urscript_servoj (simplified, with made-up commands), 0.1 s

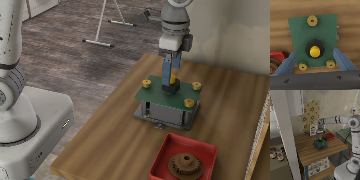R joints -20 13 102 0 65 23, 509 163 993, 0 1 -100, 6 100 1, 85. Torso joints 385. Base. Camera 641 -534 1412, -27 78 -56, 95 33 0
servoj([-0.3461, 0.2213, 1.7808, 0.0055, 1.1366, 0.4059])
rq_move(59)
set_torso([0.385])
set_base([0.000, 0.000, 0.0000])

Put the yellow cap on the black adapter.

servoj([-0.3577, 0.1624, 1.7440, 0.0052, 1.2318, 0.4180])
